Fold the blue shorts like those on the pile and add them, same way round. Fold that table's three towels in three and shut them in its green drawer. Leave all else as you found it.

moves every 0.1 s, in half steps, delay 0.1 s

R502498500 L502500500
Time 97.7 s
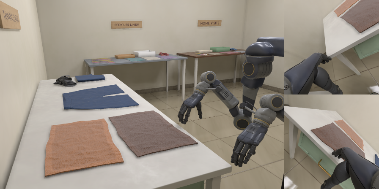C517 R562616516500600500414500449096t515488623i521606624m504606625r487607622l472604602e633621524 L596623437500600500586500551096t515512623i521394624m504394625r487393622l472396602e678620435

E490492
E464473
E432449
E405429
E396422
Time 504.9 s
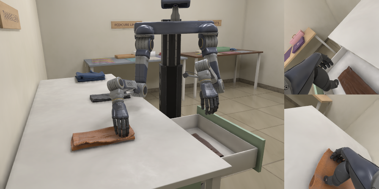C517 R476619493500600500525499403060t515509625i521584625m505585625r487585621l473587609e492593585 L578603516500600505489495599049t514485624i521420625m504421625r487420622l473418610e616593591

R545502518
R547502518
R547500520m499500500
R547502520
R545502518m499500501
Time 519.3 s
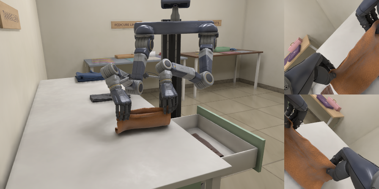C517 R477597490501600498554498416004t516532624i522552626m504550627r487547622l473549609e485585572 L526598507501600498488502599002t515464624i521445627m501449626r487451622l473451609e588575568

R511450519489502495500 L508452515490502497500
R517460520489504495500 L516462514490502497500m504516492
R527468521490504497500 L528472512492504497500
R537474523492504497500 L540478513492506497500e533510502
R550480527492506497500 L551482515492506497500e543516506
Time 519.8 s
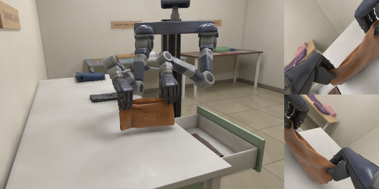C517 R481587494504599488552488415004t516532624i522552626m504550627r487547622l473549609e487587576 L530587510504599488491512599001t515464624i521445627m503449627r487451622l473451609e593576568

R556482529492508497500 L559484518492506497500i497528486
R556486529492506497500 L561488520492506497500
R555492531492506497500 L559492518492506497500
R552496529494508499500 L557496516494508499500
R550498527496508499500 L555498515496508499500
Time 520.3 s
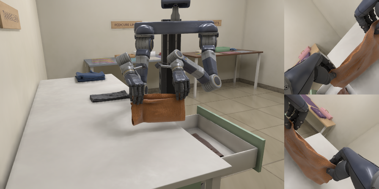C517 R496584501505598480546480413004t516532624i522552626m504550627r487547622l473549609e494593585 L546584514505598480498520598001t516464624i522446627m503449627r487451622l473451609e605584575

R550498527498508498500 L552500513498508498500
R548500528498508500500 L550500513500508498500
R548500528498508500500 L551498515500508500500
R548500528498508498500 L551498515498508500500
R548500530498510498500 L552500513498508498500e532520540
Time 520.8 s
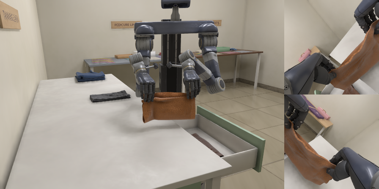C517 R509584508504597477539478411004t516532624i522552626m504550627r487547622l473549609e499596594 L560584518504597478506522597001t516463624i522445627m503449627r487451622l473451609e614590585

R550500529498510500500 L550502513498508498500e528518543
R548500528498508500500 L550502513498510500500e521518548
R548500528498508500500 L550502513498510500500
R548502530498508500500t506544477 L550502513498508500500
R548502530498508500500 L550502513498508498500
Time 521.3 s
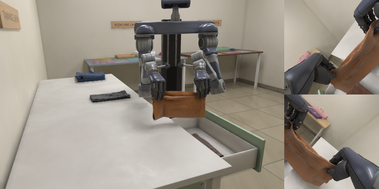C517 R523584516502597475531476408004t515532624i522552626m504551627r487548622l473549609e501598602 L574584521502597475514524596001t516463624i522445627m503449627r487451622l473451609e619595598

R548504530498508498500 L552502513498508498500
R547504530498508498500 L548504514498508500500
R538502525500508500500 L540504511498506500500
R527502519500506500500 L529502508500504498500
R513502508
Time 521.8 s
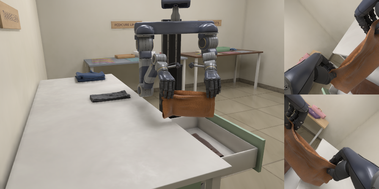C517 R535585523500597474524475406004t515533624i522552626m504551627r487548622l473549609e502599606 L586585523500596473521526594001t517463624i522445627m503449627r487451622l473451609e617598610

L502500502
L500500502500500500500
R498498502
hold
hold
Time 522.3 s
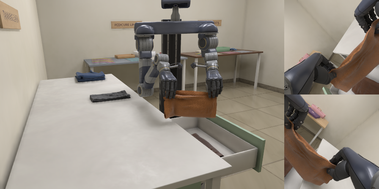C517 R536585523500597474524474406004t515533624i522552626m504551627r487548622l473549609e502599606 L587585524501596474522526594001t517463624i522445627m503449627r487451622l473451609e617598610

hold
hold
R498500500 L498500502
hold
R498500502
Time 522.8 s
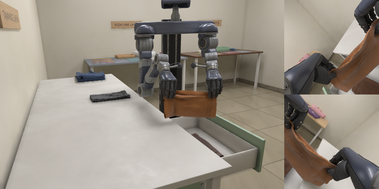C517 R535585523500597474524475406004t515533624i522552626m504551627r487548622l473549609e502599606 L587586524501596474521526594001t517463624i522445627m503449627r487451622l473451609e617598611

hold
hold
hold
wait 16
B499503497
B498509490
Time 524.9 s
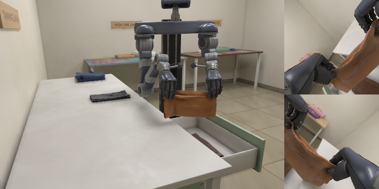C517 R535585523500597474524475406004t515533624i522552626m504551627r487548622l473549609e502599607 L587586524501596474521526594001t517463624i522445627m503449627r487451622l473451609e617598611

B497517480
B496525471
B495533462
B494540454
B493546446
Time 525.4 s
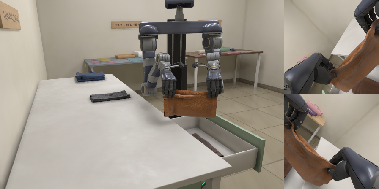C517 R536585528498597474514474404004t515533624i522552626m504551627r487548622l473549609e514599616 L587586523498596474531526591001t517463624i522445627m503449627r487451622l473451609e628598606

B493551439
B493556434
B492560429
B492564425
B492566422
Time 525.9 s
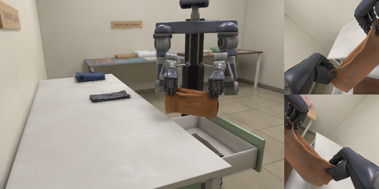C517 R540585540491597475490474404004t514533624i522552626m504551627r487548622l473549609e541599631 L589586523492596475553526581001t517463624i522445627m503449627r487452622l473451609e649598592

B492568420
L502500499 B492568420
B492568421
B492566422
B492564424
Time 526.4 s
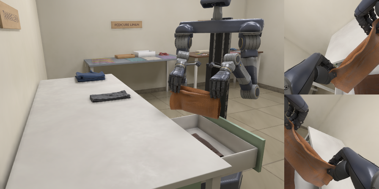C517 R549585552484596479461474412004t513532624i522552626m504551627r487548622l473549609e577599639 L590586521484596479575526561001t518463624i522445627m503449627r487452622l473451609e669598568

B492561428
B493557434
B493551440
B494545446
B494539453
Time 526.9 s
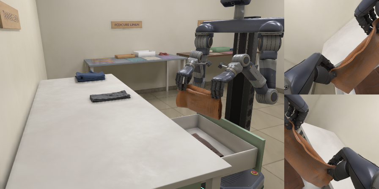C517 R560585559479596484440474424004t513532624i522551626m504551628r487548622l473549609e607599637 L591586519479596484588526540001t518462624i522445627m503449627r487452622l473451609e679598546

B495533461
B495525470
B497517480
B498510489
hold
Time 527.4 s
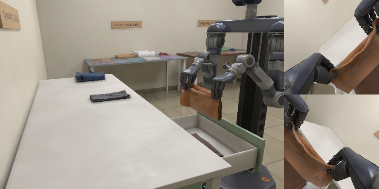C517 R565585562477596486431474432004t512532624i522551626m504551628r487548622l473549609e620599634 L591586518477596486592526529000t519462624i522445627m503449627r487452622l473451609e681598536

hold
hold
hold
hold
hold
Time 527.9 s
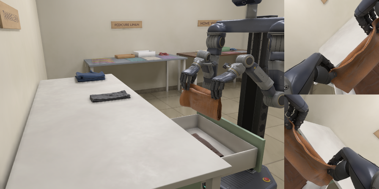C517 R564585563478596486431474432004t512532624i522551626m504551628r487548622l473549609e620599634 L591586519478596486592526529000t519462624i522445627m503449627r487452622l473451609e681598537

hold
R506506500 L504506500
R511516500501502498500 L507514499501502498500
R518526499502504496500 L512524496501504498500
R521532496502504496500 L514532493501504498500
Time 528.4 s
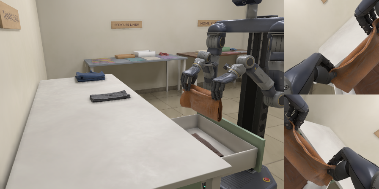C517 R566588562478597487430475433004t512532624i522551626m504551628r487548622l473549609e622599636 L592588518478597487593525528000t519462624i522445627m503449627r487452622l473451609e684598541

R523534497501504498500 L516534492502504496500
R522536498501506498500 L514534493502506496500
R520536498502506496500 L513536495502504496500
R520536498503504497500 L513536495502504496500
R519536497503504497500 L511536494502504496500
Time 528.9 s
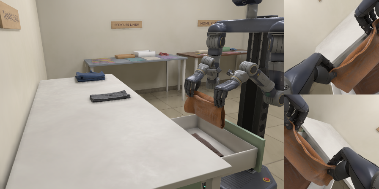C517 R572598561481598489427478436004t512532624i522551626m504551628r487548622l473549609e628599642 L596598516481598489594521525000t519462624i522445627m503449627r487452622l473451609e688599551

R518536499502504496500 L510536496502504496500
R517536501502504496500 L512536496502504496500
R517536501502506496500 L510536498501506498500
R517536501502506496500 L510536498501506498500
R514538502502504496500 L507536499502504496500
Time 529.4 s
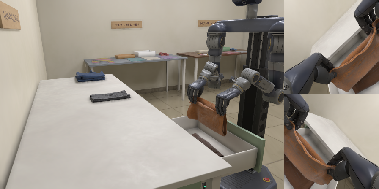C517 R576608561483598492423482439004t512532624i522551626m504551628r487548622l473549609e632598646 L598608515483598492596518521000t519462624i522445627m503449627r487452622l473451609e690598559

R514536504501504498500 L507536499502504496500
R514538504502504496500 L506538500503504497500
R514538504502504496500 L506538502502504496500
R513538505502504496500 L506538502502504496500
R511538505502504496500 L506538502502504496500
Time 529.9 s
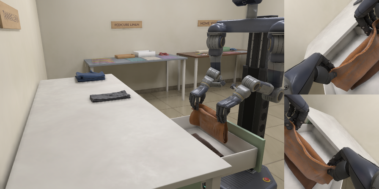C517 R580619561486599494420485441004t512532624i522551626m504551628r487548622l473549609e635597650 L600619515486599494597515517000t519462624i522445627m503449627r487452622l473451609e691598563

R510538506502504494500 L504538502502504496500
R510538506502504494500 L504538502502504494500
R509538504502504496500t509545476i496474486 L502538501502504494500
R506540502502504496500 L502538501
R503540503502504494500 L500538500502502496500
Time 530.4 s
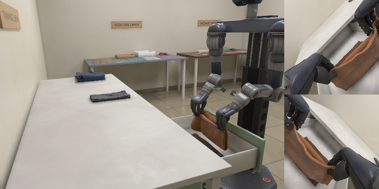C517 R583630562490599496418490444004t512532624i522550626m504551628r487548622l473549609e637597652 L601630515490599497599510514000t519463624i522445627m503449627r487452622l473451609e691598563

R497538501 L496540498502502496500
R491538496502500496500 L491538496500500496500
R483534495 L485534494
R477530493501500498500 L479530493501500498500
R473526491501502498500 L473526491
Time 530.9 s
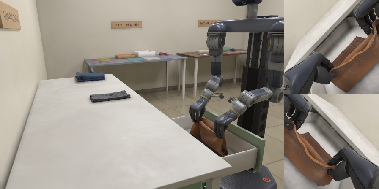C517 R580641562494600498417494444004t512532624i522550626m504551628r487548622l473549609e635597650 L598641514494600498599507513000t519463624i522445627m503449627r487452622l473451609e690598558

R470522490501502498500 L468522489501500498500
R468520489501500498500 L468522489
R468522489 L469520487501500498500
R468522489501500498500 L468520489
R468520489 L468520489
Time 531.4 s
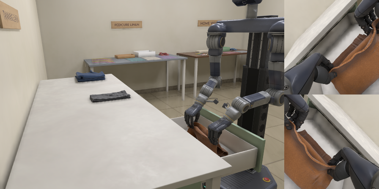C517 R571647558495600499417495445004t512532624i522550626m504551628r487548622l473549609e630599644 L589647510496600499599504513000t519463624i522445627m503449627r487452622l473451609e686599546

R468520489501500498500 L470520490501500498500
R470520490 L470520490e479494450
R468520489499500497500 L468522489
R468522489 L471524486501500498500
R473526491501502498500 L472524490
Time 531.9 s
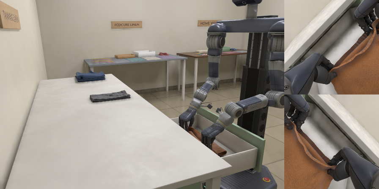C517 R562653555498600499417497444004t512532624i522550626m504551628r487548622l473549609e624599638 L580654507497600499599503513000t519463624i522445627m503449627r487452622l473451609e680597534

R479528493502502496500 L477526493501500498500
R484524496 L484524496
R492518499501500498500 L493518497499500497500
R497510501 L498508499
L502502501500500500500
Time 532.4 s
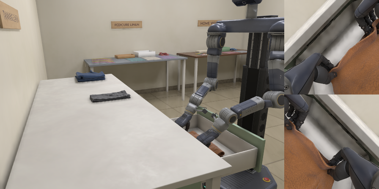C517 R558660553500600500417500445004t512532624i522550626m504551628r487548622l473549609e620599635 L575660505500600500599500513000t519463624i522445627m503449627r487452622l473451609e675595529

hold
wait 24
Rt509545477
R498500499t508539482i497480490m501488493r500503500l498504501 L497500501t501464482i497522490m502511493r500497501l499497501
R496500498t505517494i500504500m500507499r499515501l497512502 L496500500t498489495i499501498m500493498r500489501l496486502
R494498498t503490500i500523500m500525500r498528500l498525502 L494498500t496517500i499481499m499476499r499473501l498475502
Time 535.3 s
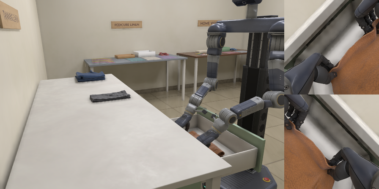C517 R557660553500600500417500445005t512532624i522551626m503552628r487549622l472551609e620599634 L575660505500600500599500513001t519462624i522445627m506449627r487451622l472449609e674595528

R494498498t503480500i500530500m501524499r499528500l500526500 L494498500t495525500i499479499m498475500r500471500l500474500
R495498496t502475500i498524497m501519497r501518499 L494498500t495530500i499478498m499480498r501479499
R497498497t501485500i499513498m501511497r502509499l501510499 L496498500t498517500m500489499r501490498l501491499
R497498497t500496500i499503499m500505499l502506499 L496498500t500505500i500495499l502494499
R496500498 L496500500t501499500m500498500
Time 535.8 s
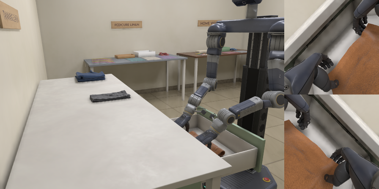C517 R556660552500600500416500445054t515512624i521581624m504580625r487580622l471580610e619599633 L573660505500600500599500513055t514489624i521419625m504420625r488420622l471420610e673595527

R496500498i500499501 L496500500l501498499
R496498498t500501500m500499500 L495498502
R495498496 L495498502t500499500
R494498498 L496498500
R496498498 L496498500
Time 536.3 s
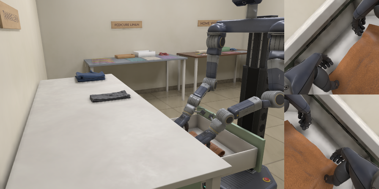C517 R554660551500600500416500445053t515513624i521581625m504580625r487581622l473583609e617599632 L572660505500600500599500513053t515487624i521419625m504419625r488419621l473417609e671594526

R496500498 L496498500
hold
hold
R502498501
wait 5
L499498502
hold
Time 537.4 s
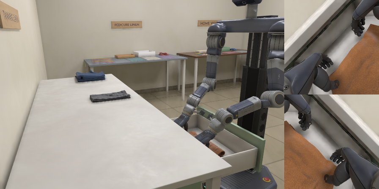C517 R554660551500600500416500445053t515513624i521581625m504580625r487581622l473583609e617598632 L571660505500600500599500513053t515487624i521419625m504419625r488419621l473417609e671594525

hold
hold
R500482504499498502500 L503482497499500502500
R500464506498498504500 L506464496498498504500
R501448507497498507500 L510448498498498506500
R505436509498498510500 L512438503497498507500
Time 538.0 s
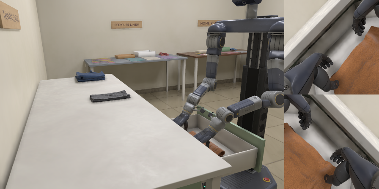C517 R553655551498600499417498444053t515513624i521581625m504580625r487581622l473583609e619599633 L571655504498600499599502514053t515487624i521419625m504419625r488419621l473417609e673595527

R515432511498496510500 L521432507496496509500
R524434510496496509500 L531434513496494509500
R530436510496496509500 L539434516496494509500
R530434510496494509500 L541434517497496507500
R526434511497494507500 L535434515498496506500
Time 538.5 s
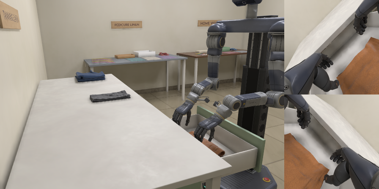C517 R558637554489599495420488442053t515513624i521581625m504580625r487581622l473583609e626599639 L578637507489599495598512518053t515487624i521419625m504419625r488419621l473417609e683598539

R520434508498494506500 L531434513498494506500
R518434510498492504500 L529434514498492504500
R515432511498492504500 L526434515498492504500
R514432512498492504500 L525434519498494504500
R514434512498492504500 L524432521498494504500
